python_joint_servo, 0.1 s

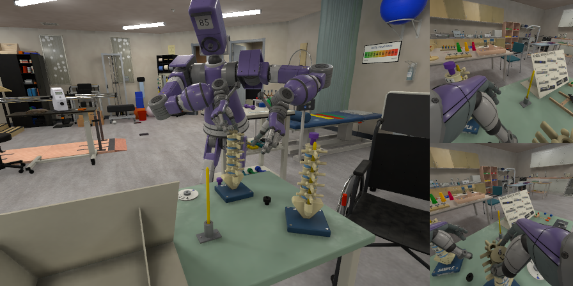R joints 83 2 -81 116 17 -100 124, 406 186 268, 17 55 -82, 96 -29 0, 28, tips 15 17 125, 15 76 125, 6 43 74, -10 40 66. L joints 47 88 -45 124 39 -36 101, 472 304 231, 28 -50 -82, -87 -49 0, 81, tips 16 5 124, 20 -103 124, 5 -78 123, -10 -40 66. Torso joints 472. Base. Camera 1248 425 473, -90 -33 -28, -34 94 -2
right.servo_j([1.454, 0.032, -1.416, 2.018, 0.300, -1.744, 2.161])
right.gripper.move(0.028)
right.move_thumb(0.015, 0.017, 0.125)
right.move_index(0.015, 0.076, 0.125)
right.move_middle(0.006, 0.043, 0.074)
right.move_ring(-0.010, 0.040, 0.066)
left.servo_j([0.816, 1.540, -0.786, 2.166, 0.688, -0.630, 1.765])
left.gripper.move(0.081)
left.move_thumb(0.016, 0.005, 0.124)
left.move_index(0.020, -0.103, 0.124)
left.move_middle(0.005, -0.078, 0.123)
left.move_ring(-0.010, -0.040, 0.066)
torso.move(0.472)
base.move(0.000, 0.000, 0.000)

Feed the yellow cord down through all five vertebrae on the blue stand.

right.gripper.move(0.029)
right.move_thumb(0.015, 0.016, 0.125)
right.move_ring(-0.010, 0.041, 0.066)
left.gripper.move(0.096)
left.move_thumb(0.015, 0.011, 0.123)
left.move_index(0.024, -0.106, 0.124)
left.move_middle(0.006, -0.106, 0.125)
